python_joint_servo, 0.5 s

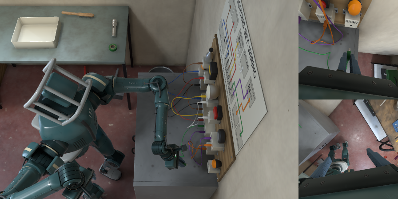R joints 160 49 -118 100 -42 111 -131, 322 -252 1340, 0 0 -100, 0 -100 0, 110. L joints 102 24 -108 93 66 -78 95, 580 122 1045, 51 20 -83, 37 -93 0, 11. Torso joints 452. Base. Camera 671 -365 2421, -26 46 -85, 88 47 -1
right.servo_j([2.799, 0.854, -2.057, 1.751, -0.737, 1.930, -2.286])
right.gripper.move(0.110)
left.servo_j([1.782, 0.425, -1.878, 1.623, 1.156, -1.358, 1.655])
left.gripper.move(0.011)
torso.move(0.452)
base.move(0.000, 0.000, 0.000)

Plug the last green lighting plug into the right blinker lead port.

right.servo_j([2.799, 0.856, -2.057, 1.754, -0.736, 1.929, -2.285])
left.servo_j([1.676, 0.335, -1.886, 1.248, 1.149, -1.237, 1.506])
left.gripper.move(0.000)
